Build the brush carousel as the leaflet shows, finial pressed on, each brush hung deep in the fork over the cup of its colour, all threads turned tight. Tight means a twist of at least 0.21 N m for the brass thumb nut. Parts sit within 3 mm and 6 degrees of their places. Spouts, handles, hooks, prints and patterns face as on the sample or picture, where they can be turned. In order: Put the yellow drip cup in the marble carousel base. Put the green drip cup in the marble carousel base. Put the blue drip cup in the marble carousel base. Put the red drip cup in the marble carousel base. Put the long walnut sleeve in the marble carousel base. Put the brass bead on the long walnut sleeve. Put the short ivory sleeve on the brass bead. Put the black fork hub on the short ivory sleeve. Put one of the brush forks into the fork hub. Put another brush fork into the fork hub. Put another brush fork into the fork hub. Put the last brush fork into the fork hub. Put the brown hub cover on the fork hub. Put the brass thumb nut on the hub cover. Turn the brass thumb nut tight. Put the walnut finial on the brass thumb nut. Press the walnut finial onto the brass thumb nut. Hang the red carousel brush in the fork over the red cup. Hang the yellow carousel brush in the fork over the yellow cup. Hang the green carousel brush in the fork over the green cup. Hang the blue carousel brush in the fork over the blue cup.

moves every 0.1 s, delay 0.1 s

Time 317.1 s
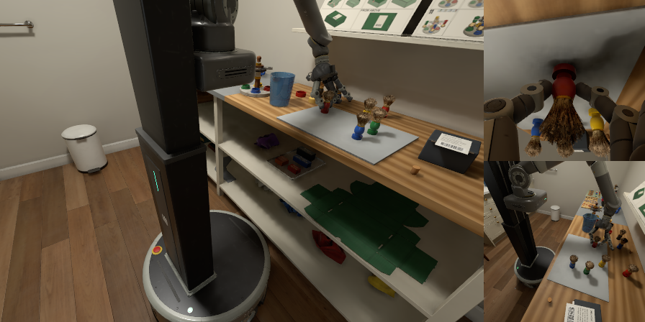C534 R601584500519589459590500543027t500473676i530614666m500524678r470615665e527453494

Ri500497502r500496503
Rt500507498i500497502r500497502
Rr500497502
Ri500497502
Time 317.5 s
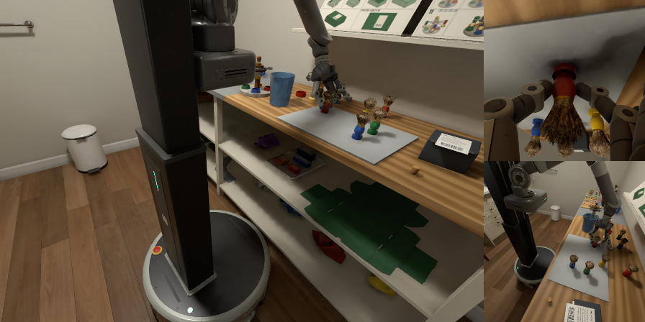C534 R601584500519589459590500543027t500473676i530609669m500524678r470609670e527453494

R501498498504500501500
R502497495510500504500e511484482
R503496490518501509500e521475466
R505496487525501512500e530471452
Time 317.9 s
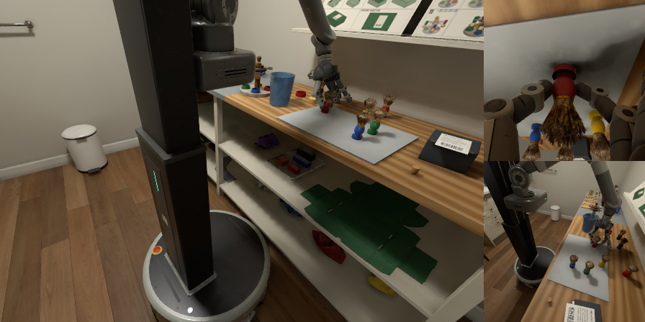C534 R601584498513595472591500542027t500473676i530607671m500524678r470608670e531447486

R507496485528500512500e534476445
R506498486527500511500e534485446
R506499489518500508500r500498501e526494460
R506501490e515499479
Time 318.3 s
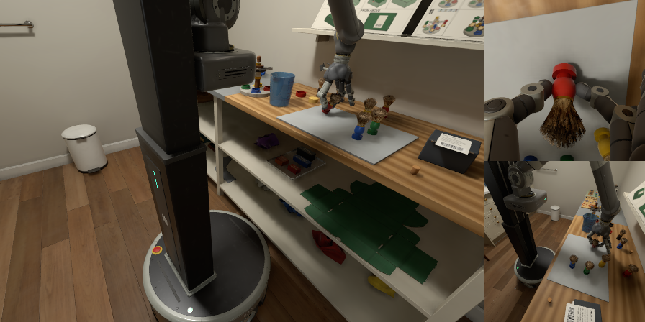C534 R604583493497600507590500543027t500473676i530607671m500524678r470608671e544440467

R504506490497500499500e502504503
R504510489490501496500t500506498m500490497r500498501e492509522
R503511491489500495500t500502499m500496499r500499500e489511527
R502511494491500496500t500499500m500501500r500501500
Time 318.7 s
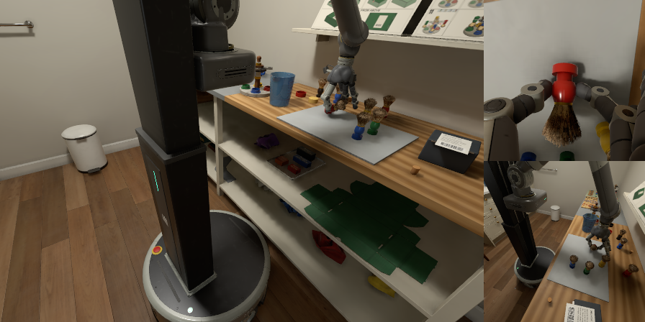C534 R606586489501600497590500543028t500473675i530607671m500524678r470605672e543442472

R502506496494500497500t500498500m500502500
R500501499t500497500m500503500
R499500502t500496500m500504500
R498501506t500495500i500508494m500506500r500509494
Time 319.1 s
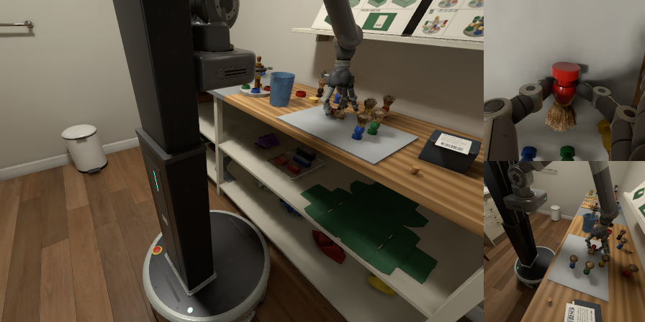C534 R606587488504600492591500543034t500470676i530607671m500527678r470606672e541444476

R496501510t500496500i500510493
R494501513t500497500i500510492
R494501512i500510492r500512490
R495501510i500505496
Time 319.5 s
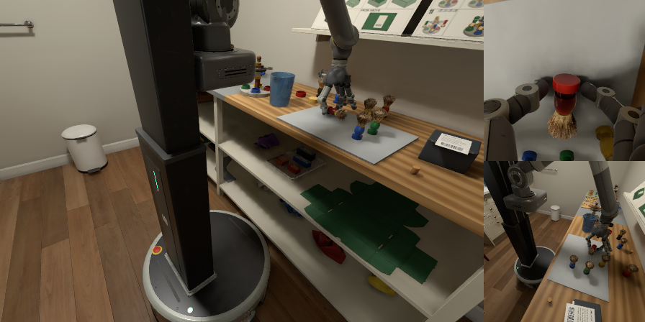C534 R604588493504600492590500543042t500466676i530616664m500532678r470614666e539445478

R497500505i500509492r500509492
Ri500505496r500508493
R500500500i500504497
hold
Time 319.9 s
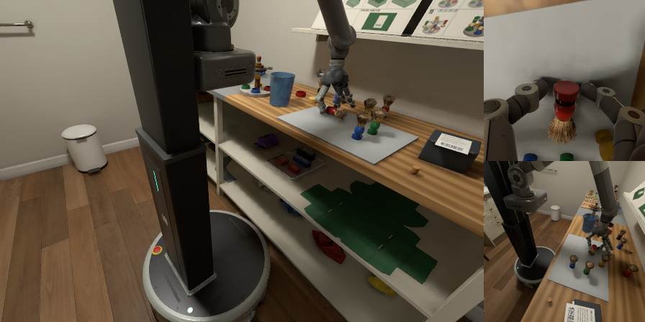C534 R603588494504600492591500543043t500466676i530624658m500532678r470620661e539445479

hold
Rr500505496
R501499500500501500500
R502499500500502500500r500503497
R502500500t500505500m500495500
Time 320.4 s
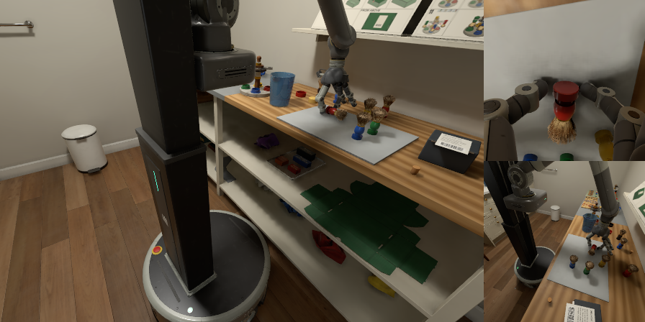C534 R604588494504600492591500542043t500466676i530624658m500532678r470625657e539445479

R501500500500501500500
Rm500495500
Rt500505500m500495500
Rm500495500
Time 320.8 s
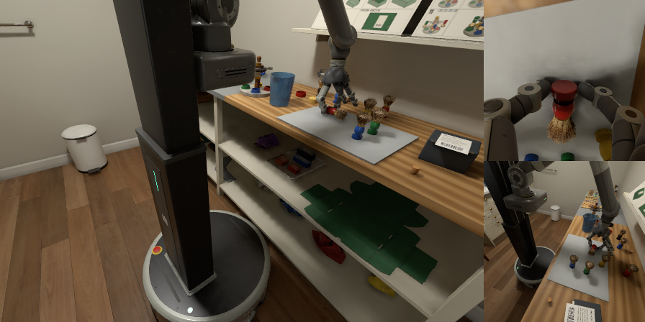C534 R604588494504600492591500540033t500471676i530624658m500527678r470625657e539445479

Rt500501500m500498499r500499501
Ri500499501m500497499r500496504
Ri500497502r500494505
Rm500498499
Rt500503499i500498502m500497499
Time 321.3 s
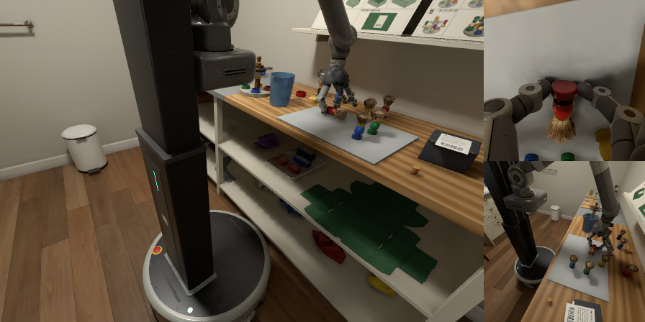C534 R604588494504600492591500540033t500470676i530621660m500527678r470620661e539445479

Ri500496503r500497503
R500497500
R501491499
R501483498i500498501r500501499
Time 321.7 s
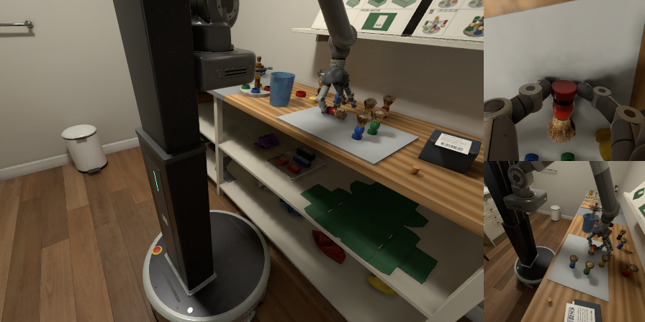C534 R604587494504600492591500540032t500471676i530617663m500526678r470617663e538444479

R501476497
R501473496
R502472495r500500499
R503472493r500498501
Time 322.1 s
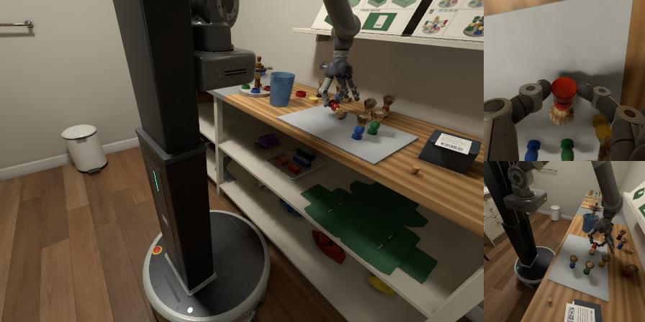C534 R605576493504600492591499540032t500471676i530615664m500526678r470618662e535437475

R502471491r500497502
R497467488
R488459485
R479453483
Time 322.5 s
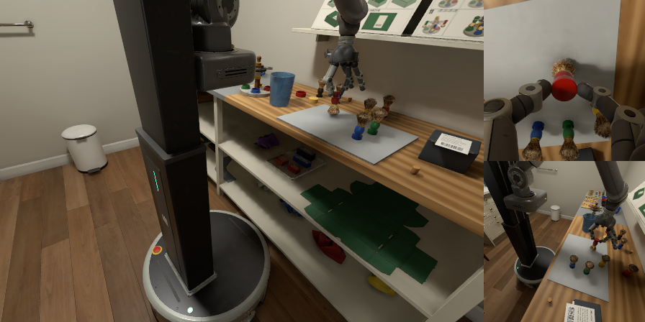C534 R604562489504600492591499540032t500471676i530615664m500526678r470616664e528427469

R472451484500499501500
R466453487500498502500
R460457493499497502500
R453464501499495502500
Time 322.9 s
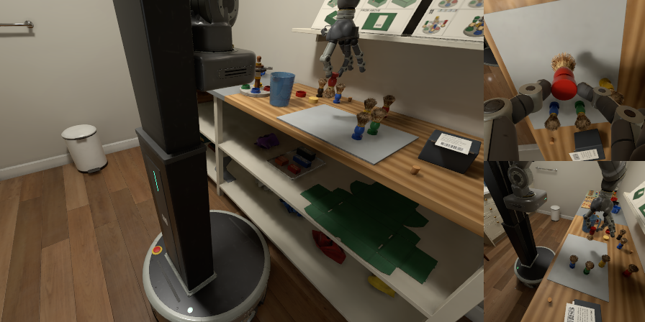C534 R591541482504600493591500543032t500471676i530615664m500526678r470615664e512412456

R448474510500492503500
R446486518500491504500
R446497525500490504500
R447504531501489504500
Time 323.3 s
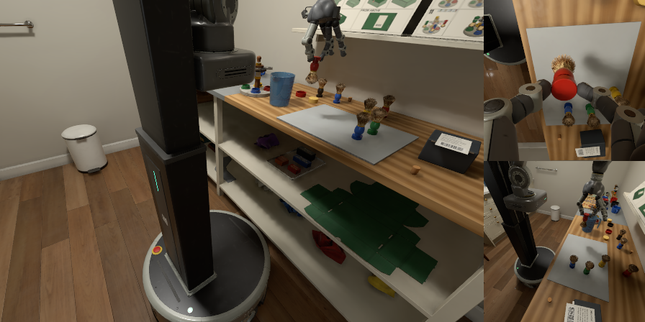C534 R568532487501600494585502553032t500471676i530615664m500526678r470615664e499405446

R449508533501489504500
R450510533502489504500
R451511534502488505500
R454511537502488505500
